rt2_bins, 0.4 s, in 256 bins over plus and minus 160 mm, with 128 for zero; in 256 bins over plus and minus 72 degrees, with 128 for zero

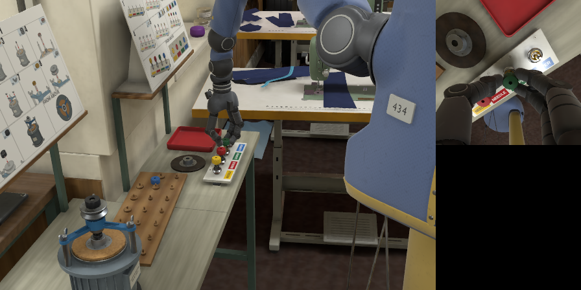R -55 -861 80, -1 0 -100, -100 6 1, 17, tips 0 -20 176, 15 20 178, -15 21 178. Base. Camera 1063 538 936, -55 -71 -44, -78 63 -4

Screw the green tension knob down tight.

0 127 127 128 127 128 49 250 128 128 128 128 128 128 128 128 128 128 128 128
